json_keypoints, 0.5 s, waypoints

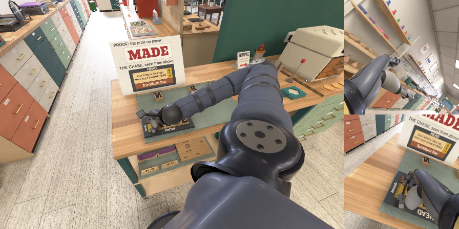R 441 -294 25, 19 28 -94, 83 -56 0, 15, tips 16 25 107, 17 68 108, 6 44 65, -10 41 58, -21 40 53. L 533 252 321, 90 -41 13, -35 -88 -33, 96, tips 15 12 123, 21 -106 124, 4 -106 125, -13 -107 122, -28 -104 102. Base. Head -49 47. Camera 103 -61 542, 45 -52 -73, -76 -65 0
{"right": {"points": [418.6, -327.6, 138.1, 426.5, -283.9, 25.2, 456.0, -303.7, 25.2], "thumb": [16.5, 25.3, 106.6], "index": [17.0, 67.8, 108.2], "middle": [6.3, 43.7, 65.1], "ring": [-9.7, 40.7, 57.9], "little": [-21.3, 40.4, 52.6]}, "left": {"points": [424.5, 300.9, 304.8, 512.5, 200.9, 301.5, 553.1, 302.6, 339.7], "thumb": [15.0, 12.0, 123.1], "index": [21.1, -105.6, 124.2], "middle": [4.0, -106.2, 125.3], "ring": [-12.6, -106.9, 121.5], "little": [-28.2, -104.4, 102.2]}, "base": [0.0, 0.0, 0.000], "head": [-0.858, 0.819]}

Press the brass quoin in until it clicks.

{"right": {"points": [417.6, -329.4, 139.3, 425.9, -283.6, 27.2, 456.5, -304.1, 27.1], "thumb": [16.5, 23.9, 106.6], "index": [17.1, 69.4, 108.4], "middle": [6.3, 43.6, 64.2], "ring": [-9.7, 41.2, 56.9], "little": [-21.1, 40.7, 52.1]}, "left": {"points": [423.6, 301.5, 305.0, 511.6, 201.5, 301.9, 552.2, 303.2, 340.1]}, "base": [0.0, -0.1, 0.001], "head": [-0.855, 0.819]}
